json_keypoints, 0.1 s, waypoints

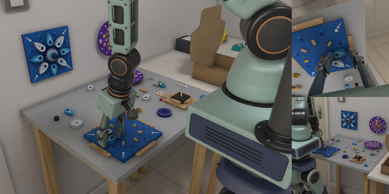R 385 149 39, 26 1 -97, -6 100 -1, 49. Camera -173 578 562, 60 -64 -48, -72 -70 2
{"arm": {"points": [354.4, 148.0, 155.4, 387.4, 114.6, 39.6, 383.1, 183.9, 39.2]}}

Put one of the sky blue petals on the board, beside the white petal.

{"arm": {"points": [354.4, 148.2, 155.1, 387.7, 109.4, 39.5, 382.8, 188.9, 38.9]}}
